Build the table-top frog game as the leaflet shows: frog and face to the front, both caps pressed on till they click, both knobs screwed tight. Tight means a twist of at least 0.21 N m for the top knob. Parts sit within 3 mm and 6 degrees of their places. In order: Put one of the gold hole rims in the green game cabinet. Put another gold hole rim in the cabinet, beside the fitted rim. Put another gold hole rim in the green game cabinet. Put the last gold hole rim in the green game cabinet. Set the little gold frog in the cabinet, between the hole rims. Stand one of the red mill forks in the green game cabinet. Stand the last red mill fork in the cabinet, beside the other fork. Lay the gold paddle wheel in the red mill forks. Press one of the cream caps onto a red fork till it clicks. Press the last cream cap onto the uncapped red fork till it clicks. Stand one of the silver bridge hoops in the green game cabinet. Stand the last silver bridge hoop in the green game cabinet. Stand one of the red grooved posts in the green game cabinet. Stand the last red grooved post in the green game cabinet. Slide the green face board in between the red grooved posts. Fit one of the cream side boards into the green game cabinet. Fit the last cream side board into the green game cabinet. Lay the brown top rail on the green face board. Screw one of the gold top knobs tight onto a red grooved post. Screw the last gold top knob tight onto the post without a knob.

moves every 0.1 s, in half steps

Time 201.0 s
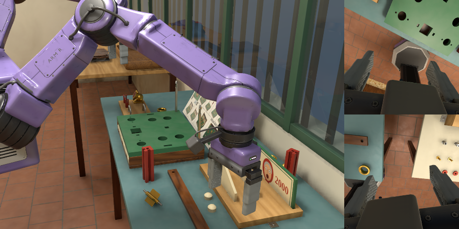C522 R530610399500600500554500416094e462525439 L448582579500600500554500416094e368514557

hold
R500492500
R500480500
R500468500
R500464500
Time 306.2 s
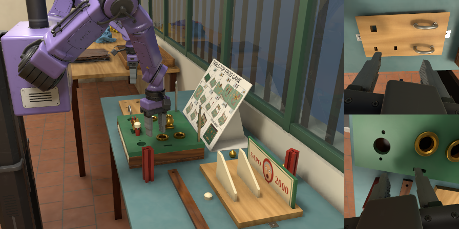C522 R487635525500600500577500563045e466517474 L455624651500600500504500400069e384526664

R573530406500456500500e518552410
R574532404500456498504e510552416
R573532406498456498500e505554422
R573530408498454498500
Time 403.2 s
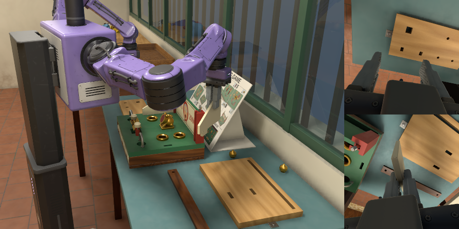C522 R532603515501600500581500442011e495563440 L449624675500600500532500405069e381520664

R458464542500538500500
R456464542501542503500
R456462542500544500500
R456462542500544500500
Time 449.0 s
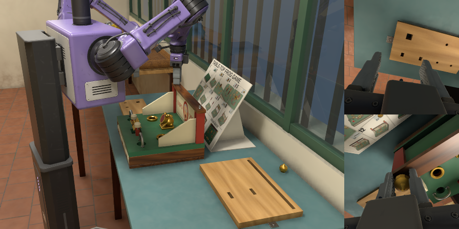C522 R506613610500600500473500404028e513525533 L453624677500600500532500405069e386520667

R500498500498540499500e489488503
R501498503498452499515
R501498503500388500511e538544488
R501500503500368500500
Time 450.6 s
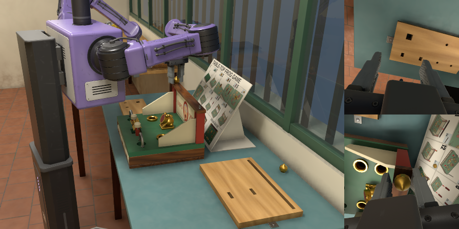C522 R504613611500600500574500567039e526553529 L453624677500600500532500405069e386520667

R497502496500368500500e506550497
R499500497500368500500e504552502
R500500496500368500500
R500500496500368500500e501548498
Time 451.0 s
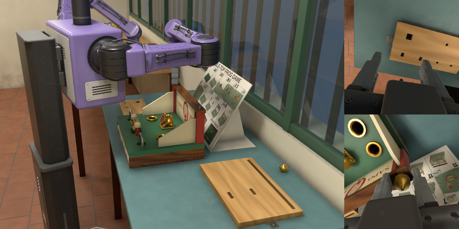C522 R504613610499600500501500600039e527562529 L453624677500600500532500405069e386520667

R501502494501368498500
R502500496501368498500e497548501
R504498497501368498500e495550502
R504500497500368500500
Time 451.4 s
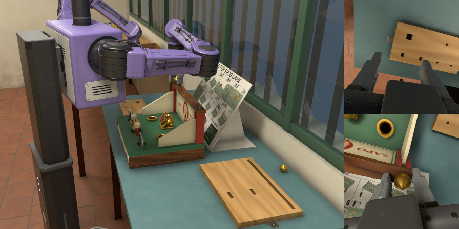C522 R505613609500600500427500568039e526570529 L453624677500600500532500405069e386520667

R504502497500368500500e490550506
R503502499500374500500
R502500501500412500500
hold
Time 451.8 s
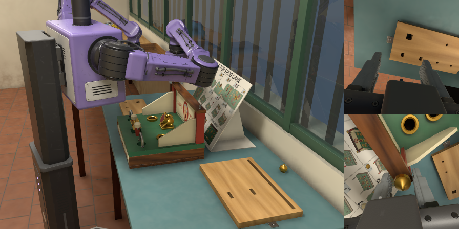C522 R505613609499600500400499499039e525578530 L453624677500600500532500405069e386520667

R501500498
hold
hold
R498500499500546500486e503488499
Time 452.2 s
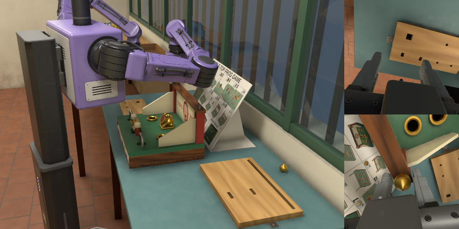C522 R505613609500600500400500494039e525578530 L453624677500600500532500405069e386520667

R497500501500592500500
R496498503500626500500e510458494
R496498503500632500500
R496498503500634500500e506454497
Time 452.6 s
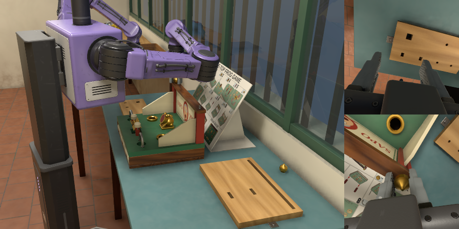C522 R505613609500600500417500556027e526572529 L453624677500600500532500405069e386520667

R496498503498634499500
R498498504500634500500e503452504
R498498504500632500500
R500498504500632500500e499456502
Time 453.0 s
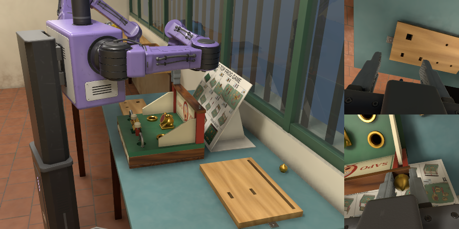C522 R504613610500600500487500599027e527563529 L453624677500600500532500405069e386520667

R500498504500632500500
R501498503500634500500e495454506
R503498504500634500500
R503498504500632500500e492454503
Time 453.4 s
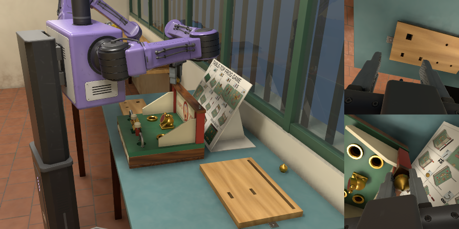C522 R504613611500600500565500576027e526554529 L453624677500600500532500405069e386520667

R504498502500632500500
R504498502500632500500e489456503
R504498502500632500500
R504498500500632500500e485452503
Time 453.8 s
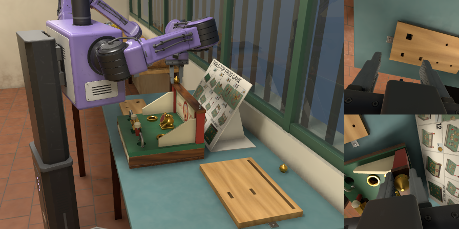C522 R505613611500600500600500503027e524546530 L453624677500600500532500405069e386520667

R503496499500634500500e482450504
R504496497500634500500
R504496497500632500500e478450504
R502496496500632500500
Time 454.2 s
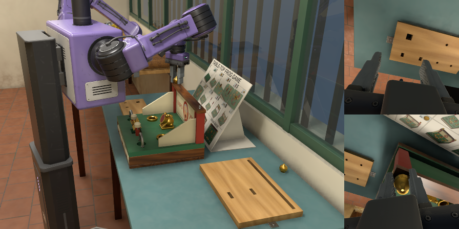C522 R506613611500600500569500428027e520536531 L453624677500600500532500405069e386520667

R502496496500632500500e474452507
R502496496500632500500
R500496496500632500500e468454510
R500496496500634500500
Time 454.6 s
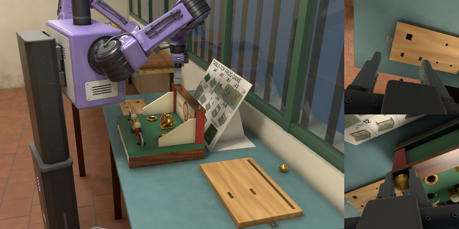C522 R506613610500600500494500400027e515527532 L453624677500600500532500405069e386520667

R499496497500626500500e460456511
R499498497500586500500
R500500500500534500511
R501500503500464500500
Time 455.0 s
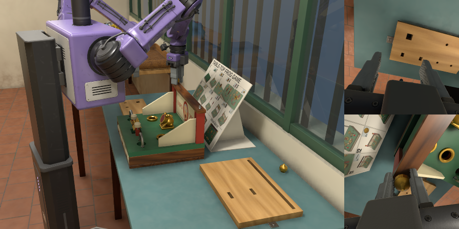C522 R506613610500600500440500420038e510522534 L453624677500600500532500405069e386520667

R501500503500412500500e531534492
R501500503500380500500
R501500503500370500500e540552487
R501502503501368498500
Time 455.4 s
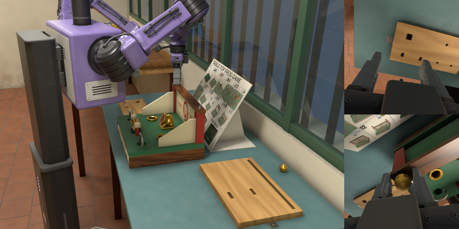C522 R506613610500600500499500400038e515528532 L453624677500600500532500405069e386520667

R498502504500368500500e533554492
R498500504500368500500
R496500503500370500500e525552495
R497500501501370498500
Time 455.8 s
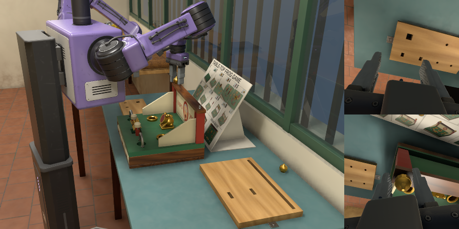C522 R506613611500600500573500432038e521537531 L453624678500600500532500405069e386520667

R496500500500370500500e521552495
R496500500500368500500
R496500500500368500500e517554498
R496502500500370500500
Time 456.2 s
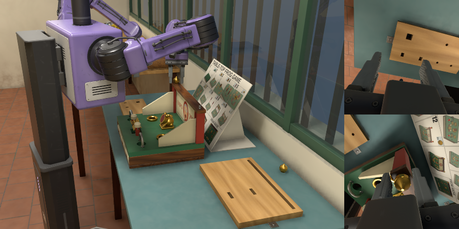C522 R505613611500600500600500508038e524546530 L453624677500600500532500405069e386520667

R496500498500370500500e512552499
R497500496501370498500
R497500496501368498500e508550497
R497500496501368498500
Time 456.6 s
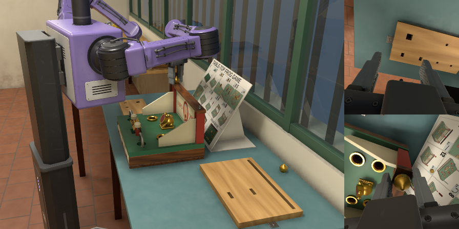C522 R504613611500600500562500578038e526555529 L453624677500600500532500405069e386520667

R497500496500370500500e504552502
R500500496500370500500
R500502496500370500500e501552498
R502502496500368500500
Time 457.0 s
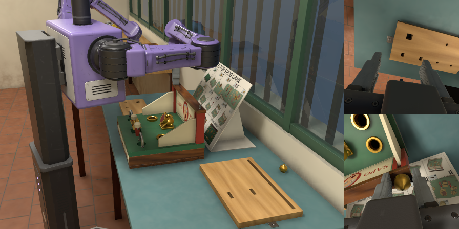C522 R504613610500600500485500599038e527564529 L453624677500600500532500405069e386520667

R502500496500370500500e497548501
R502500496501370498500
R502500496501370498500e494550503
R504500497501368498500
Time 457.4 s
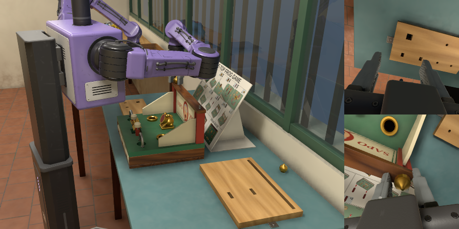C522 R505613609500600500417500556038e526572529 L453624678500600500532500405069e386520667

R504500497500376500500e489546508
R503500499500414500500
hold
hold
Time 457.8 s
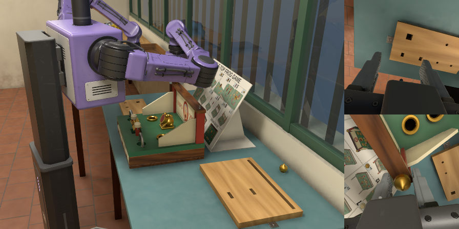C522 R505613609500600500400500501038e525578530 L453624677500600500532500405069e386520667

hold
R498500499500542500486
R497500501500586500500e507472495
R497500501500616500500
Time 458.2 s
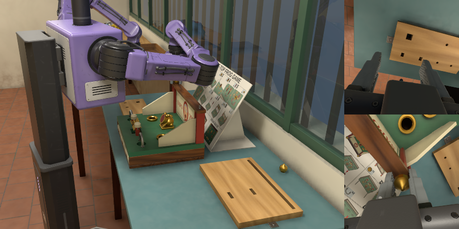C522 R505613609500600500403500523027e525576529 L453624677500600500532500405069e386520667

R497498501500622500500e506456501
R497498501500622500500
R496498503500622500500e504454502
R498498504500622500500e503458499
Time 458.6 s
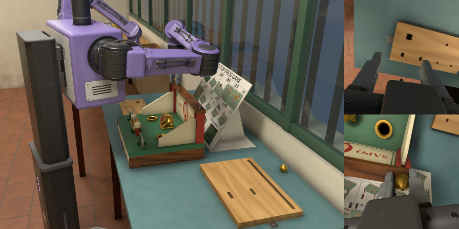C522 R504613610500600500446500584027e526567529 L453624677500600500532500405069e386520667

R498498504500622500500
R498498504500624500500e499454502
R500498504500624500500
R501498503500622500500e496458503
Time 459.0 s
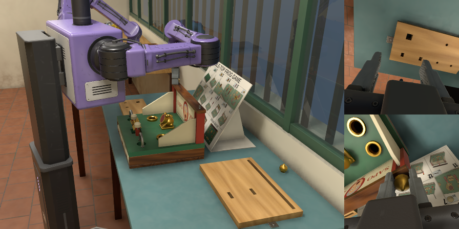C522 R504613610500600500520500598027e526559529 L453624677500600500532500405069e386520667

R501498503500622500500
R501498503500622500500e494460503
R503498504500622500500
R504498502500622500500e492462503
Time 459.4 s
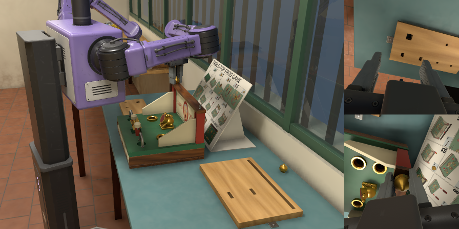C522 R505614611500600500582500557027e525552530 L453624677500600500532500405069e386520667

R504498502500622500500
R504498502500622500500e488456501
R504498500500622500500
R503498499500622500500e485456503
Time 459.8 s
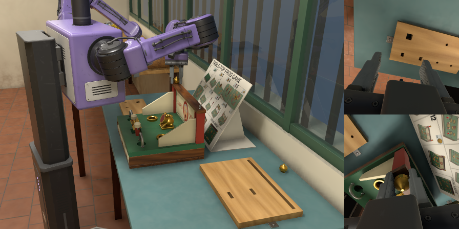C522 R505614611500600500599500483027e523544530 L453624677500600500532500405069e386520667

R503498499500618500490
R503498499500594500490
R503498499500566500490e490476502
R500498500500546500500
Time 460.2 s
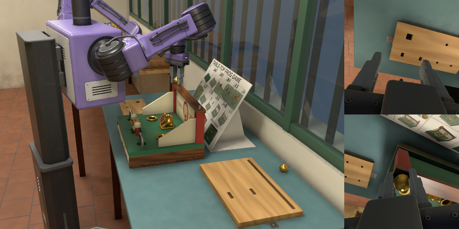C522 R506614611500600500571500429026e520537531 L453624677500600500532500405069e386520667

R500498500500540500500
R500498500500540500500
R500498500500540500500e493488501
R500498500500540500500
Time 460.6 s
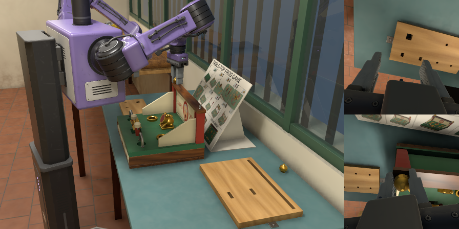C522 R506614610500600500550500414026e519534531 L453624677500600500532500405069e386520667

R500498500500540500500
R500498500500540500500
R500498500500540500500
R500498500500540500500e493488501
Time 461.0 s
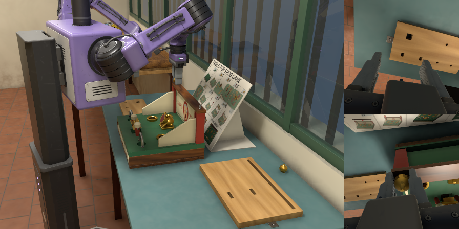C522 R506614610500600500527500404026e517531532 L453624677500600500532500405069e386520667

R500498500500540500500
R500498500500540500500
R500498500500540500500
R500498500500540500500
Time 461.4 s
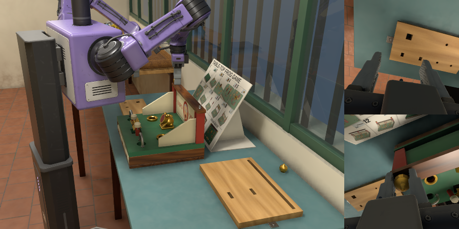C522 R506614610500600500502500400026e516529532 L453624677500600500532500405069e386520667

R500498500500538500500e493488501
R500498500500530500500
R500498500500522500500
R500498500500516500500
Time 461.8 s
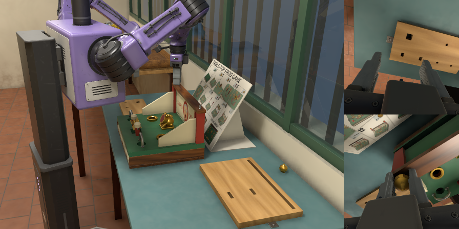C522 R506614610500600500482500402026e514527533 L453624677500600500532500405069e386520667

R500498500500514500500
R500498500500514500500
R500498500500514500500
R500498500500514500500
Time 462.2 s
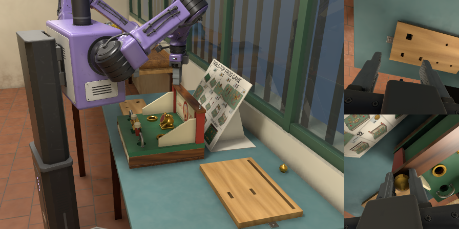C522 R506614610500600500474500403026e513526533 L453624677500600500532500405069e386520667

R500498500500514500500
R500500500500500500500
hold
hold
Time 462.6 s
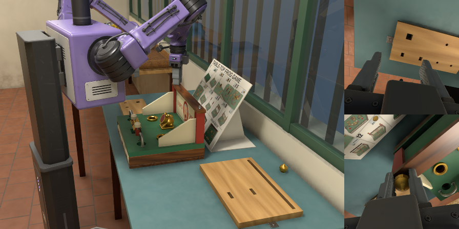C522 R506614610500600500471500404026e513525533 L453624677500600500532500405069e386520667

hold
hold
R500500500500504500500
R500500500500508500500
hold
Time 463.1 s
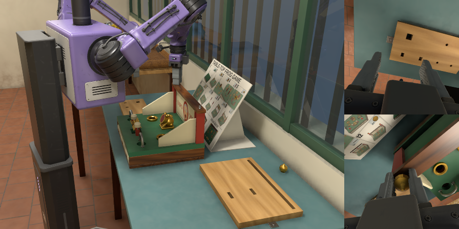C522 R506614610500600500470500405026e513525533 L453624677500600500532500405069e386520667

R500500500500506500500
hold
hold
R500500500500502500515
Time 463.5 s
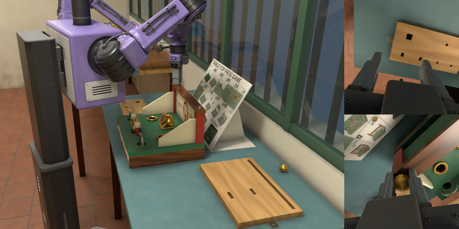C522 R506614610500600500469500405026e513525533 L453624677500600500532500405069e386520667

hold
hold
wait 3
R500496500
R500482500
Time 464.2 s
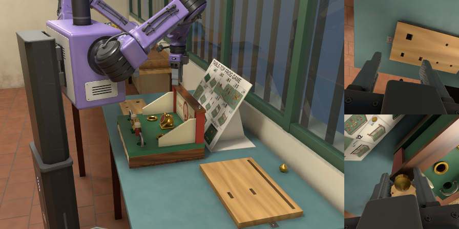C522 R506614610500600500468500405041e512525533 L453624677500600500532500405069e386520667

R501462498
R502430492500498500500e495476475
R506410480500492500500e497470458
R519418451500480500500e510474433
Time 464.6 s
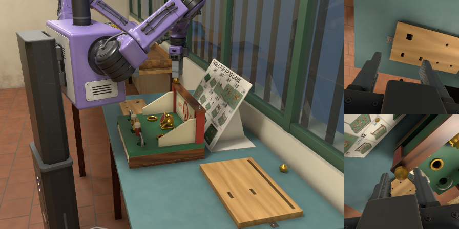C522 R506603609500600500470500405041e512521529 L453624678500600500532500405069e386520667

R532446422500466500500e523484413
R542480402499458502500e534502400
R548502399499456502503e535518399
R550520400498454499500e534530400
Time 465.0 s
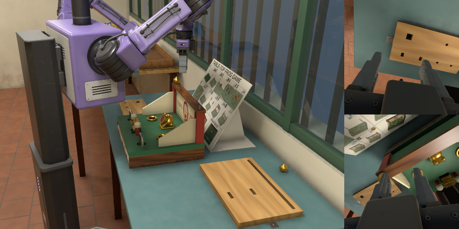C522 R513596594500600501492501400043e516520512 L453624677500600500532500405069e386520667

R551530402498454499500e532538404
R552536405498454499500e527544406
R556540405497456501500e521550407
R558544406497454501500e516556409
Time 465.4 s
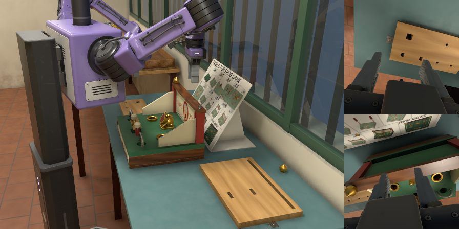C522 R522602577500600501520501402044e521527494 L453624678500600500532500405069e386520667

R560544410498454499503e511556413
R563544413498454499500e505558417
R564544416498456499500
R566546417498456499500
